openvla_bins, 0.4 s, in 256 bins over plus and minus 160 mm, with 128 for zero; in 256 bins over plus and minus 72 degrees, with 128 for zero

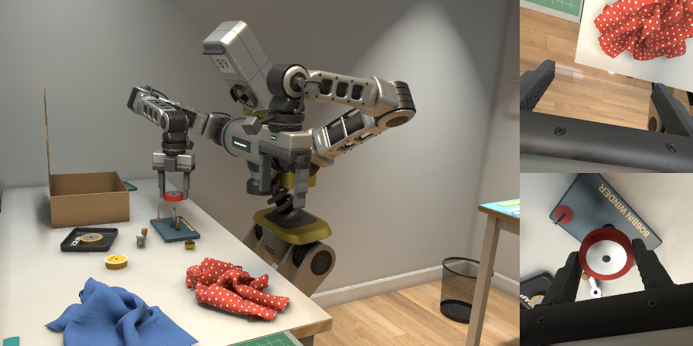R -246 61 1292, -5 97 24, 99 7 -9, 57. L 40 38 854, -5 97 23, -50 -22 84, 110. Base. Camera 477, 5 -97 -23

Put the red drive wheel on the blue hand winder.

129 139 126 128 129 128 109 128 128 128 128 128 128 255 128 128 128
